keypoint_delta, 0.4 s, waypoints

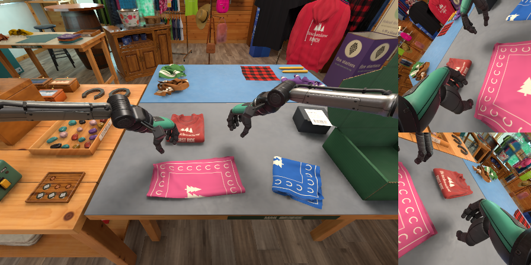R 143 410 467, 0 100 0, -60 0 80, 35, tips 15 22 124, 21 71 125, 4 73 125, -12 72 122, -28 74 109. L -108 417 397, 0 100 1, -59 0 -80, 40, tips 15 -19 124, 21 -74 126, 4 -75 125, -12 -73 121, -27 -75 110. Base. Head 0 35. Camera 513, 0 67 74, 100 0 0

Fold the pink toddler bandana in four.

R497502487503501511494500490t500500500i500501500m500499500r500499500l500500500 L547501473506500518499500481t501491499i500506499m500503499r500502500l500502500 B500500500
